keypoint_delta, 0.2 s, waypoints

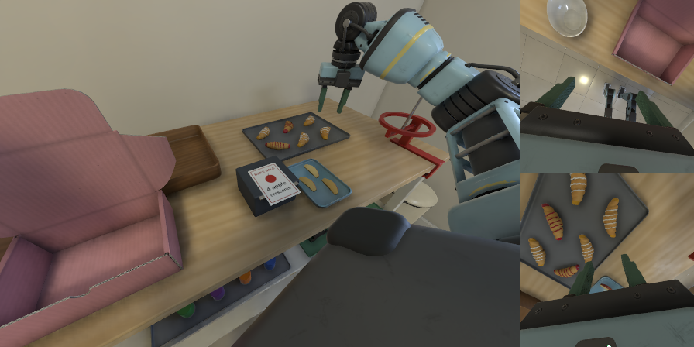R 224 229 549, -1 100 3, 99 1 -15, 50. L -324 133 -47, -9 99 10, 76 0 65, 110. Base. Head -41 43. Camera 364, 0 69 73, 100 0 0

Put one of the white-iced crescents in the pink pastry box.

R527530540500500503500500502 L498500500503499500503501500 B500500500
